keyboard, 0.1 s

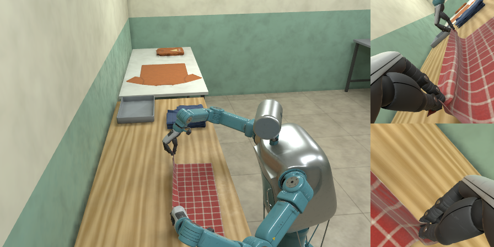R -91 922 1420, 14 99 1, -98 14 -14, 0, tips 14 39 125, 22 50 126, 4 49 126. L -49 924 904, -16 89 42, 32 45 -83, 0, tips 12 -47 124, 22 -51 126, 1 -50 127. Base. Camera 1018, -1 46 89, 100 2 0

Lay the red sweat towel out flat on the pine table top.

R> a9 f8 s1 l1 L> a9 f8 s1 q1
